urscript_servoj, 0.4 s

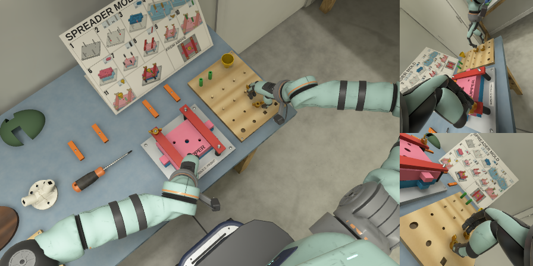R joints 9 86 -28 120 58 -47 60, 411 -380 58, 3 2 -100, 100 9 3, 34, tips 13 16 105, 18 62 105, 3 62 105. L joints 91 31 -90 120 65 -72 98, 355 -74 115, -1 0 -100, -71 71 1, 0, tips 18 -37 68, 15 -40 105, 5 -37 62. Torso joints 299. Base. Camera 191 33 959, 27 -22 -94, -64 -77 0
servoj([0.1547, 1.5069, -0.4878, 2.0944, 1.0149, -0.8277, 1.0553]) # right
rq_move(149) # right
set_thumb([0.013, 0.016, 0.105]) # right
set_index([0.018, 0.062, 0.105]) # right
set_middle([0.003, 0.062, 0.105]) # right
servoj([1.5884, 0.5386, -1.5756, 2.0923, 1.1259, -1.2586, 1.7059]) # left
rq_move(255) # left
set_thumb([0.018, -0.037, 0.068]) # left
set_index([0.015, -0.040, 0.105]) # left
set_middle([0.005, -0.037, 0.062]) # left
set_torso([0.299])
set_base([0.000, 0.000, 0.0000])

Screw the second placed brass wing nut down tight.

servoj([0.1319, 1.4682, -0.5064, 2.0294, 0.9660, -0.7802, 1.0116]) # right
rq_move(147) # right
set_thumb([0.013, 0.015, 0.105]) # right
set_index([0.018, 0.063, 0.105]) # right
set_middle([0.003, 0.063, 0.105]) # right
set_thumb([0.018, -0.037, 0.067]) # left
